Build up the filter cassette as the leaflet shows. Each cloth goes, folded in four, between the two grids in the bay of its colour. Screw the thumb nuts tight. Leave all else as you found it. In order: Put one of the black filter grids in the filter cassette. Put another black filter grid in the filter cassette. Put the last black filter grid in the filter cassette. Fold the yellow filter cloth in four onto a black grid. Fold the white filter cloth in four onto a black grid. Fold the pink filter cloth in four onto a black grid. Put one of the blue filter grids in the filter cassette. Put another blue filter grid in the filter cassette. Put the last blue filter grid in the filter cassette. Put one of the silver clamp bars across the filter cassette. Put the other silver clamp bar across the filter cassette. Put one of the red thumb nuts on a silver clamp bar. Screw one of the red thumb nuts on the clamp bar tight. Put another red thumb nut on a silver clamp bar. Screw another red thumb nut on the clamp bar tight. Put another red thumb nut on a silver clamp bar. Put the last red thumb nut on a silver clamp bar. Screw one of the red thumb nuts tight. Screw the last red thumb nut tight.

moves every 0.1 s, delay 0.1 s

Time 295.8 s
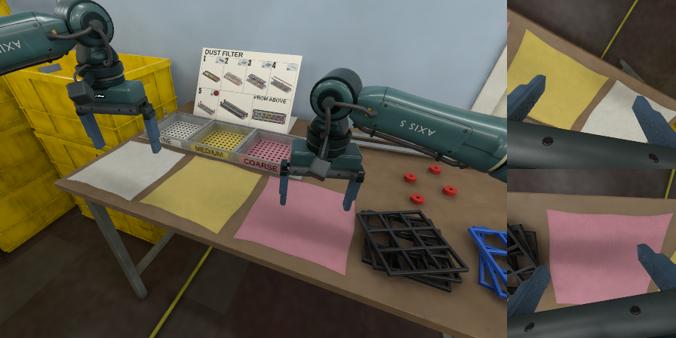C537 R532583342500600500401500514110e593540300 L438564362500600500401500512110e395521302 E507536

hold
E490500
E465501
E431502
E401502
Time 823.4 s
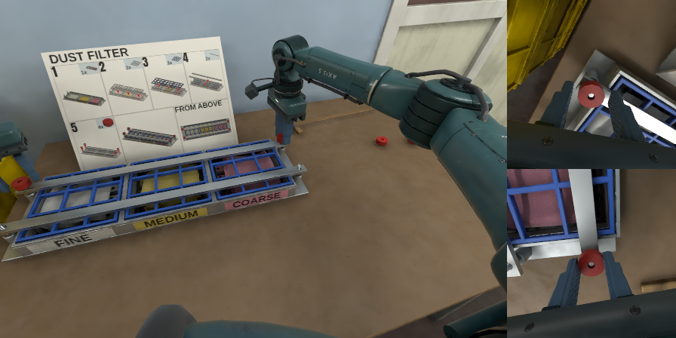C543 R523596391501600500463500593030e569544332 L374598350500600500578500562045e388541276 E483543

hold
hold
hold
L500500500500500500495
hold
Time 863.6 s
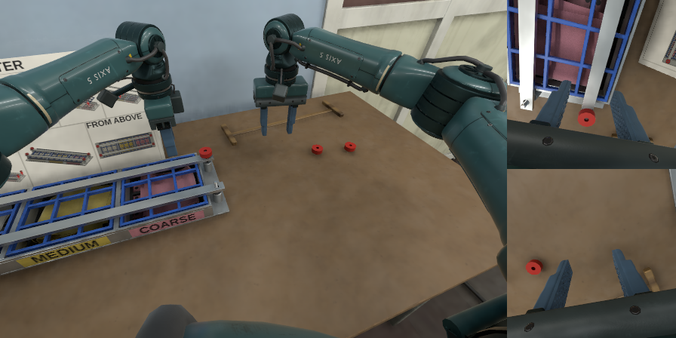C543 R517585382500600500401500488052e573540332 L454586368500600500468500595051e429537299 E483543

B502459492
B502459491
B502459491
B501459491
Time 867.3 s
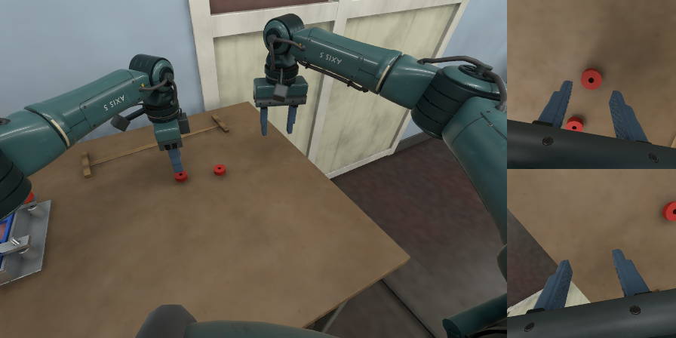C543 R517585382500600500401500488052e571540331 L455602369500600500469500595048e429545298 E483543

L500512500
L500505500
hold
hold
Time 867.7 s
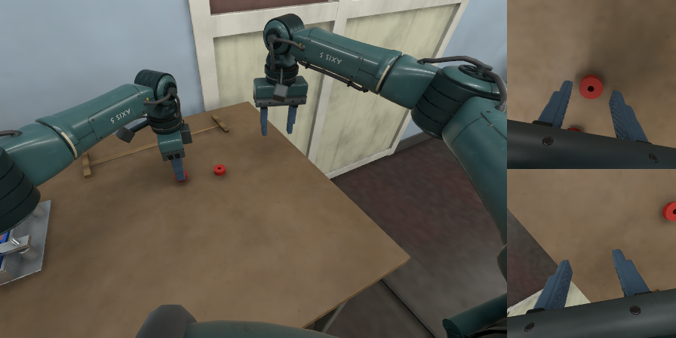C543 R517585382500600500401500488052e571540331 L455606369500600500469500595048e429547298 E483543

L500500500
L500501500
L500503500500501499500
L500505500
L500505500500501500500
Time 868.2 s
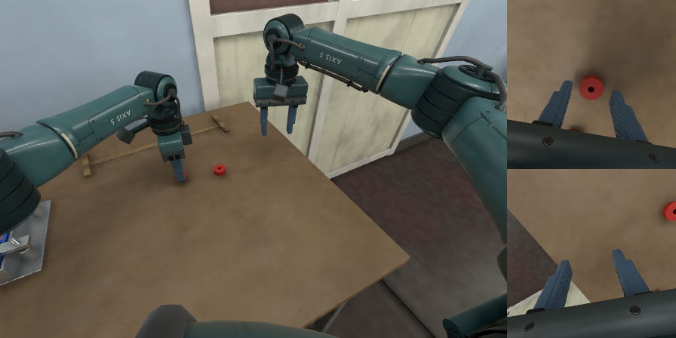C543 R517585382500600500401500488052e571540331 L455607369500600500469500595048e429547298 E483543

L500506500
L500506500
L500506500
L500504500
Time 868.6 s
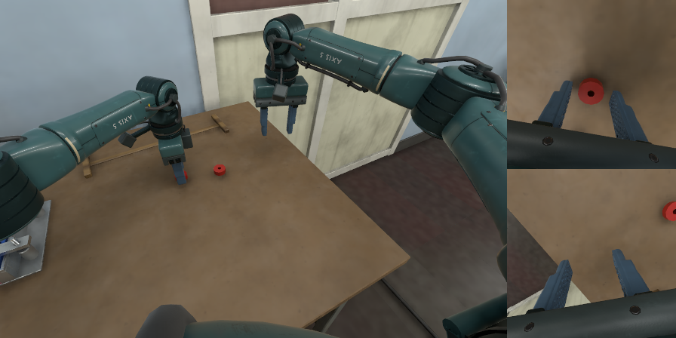C543 R517585382500600500401500488052e571540331 L455610369500600500470500595048e429548298 E483543

L500504500
hold
hold
hold
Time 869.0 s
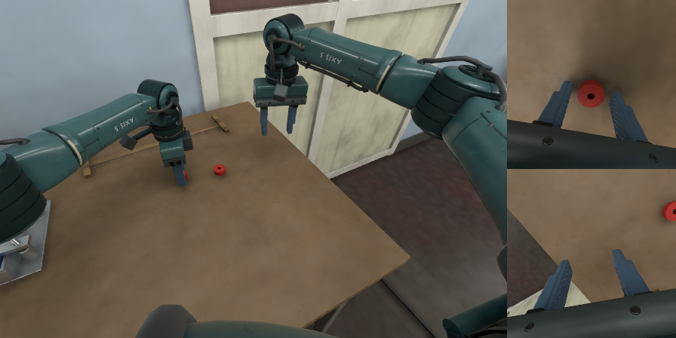C543 R517585382500600500401500488052e571540331 L455611369500600500470500595048e430549298 E483543

L501500500500500500470
hold
L500500500
hold
hold
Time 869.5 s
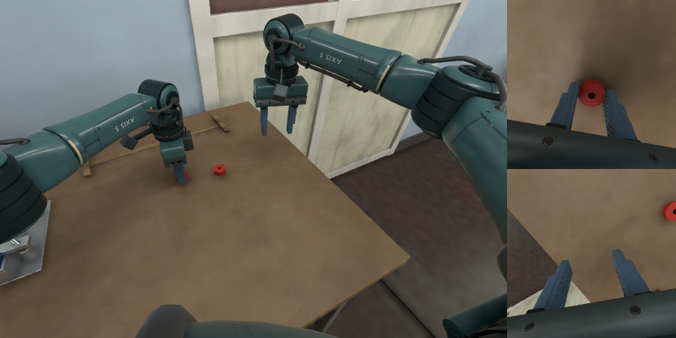C543 R517585382500600500401500488052e571540331 L455611369500600500470500595031e430549298 E483543

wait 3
R499500500 L500496500
R497501499 L500491500
R493502499500499500500 L500482500
R490502498500498500500 L499475499
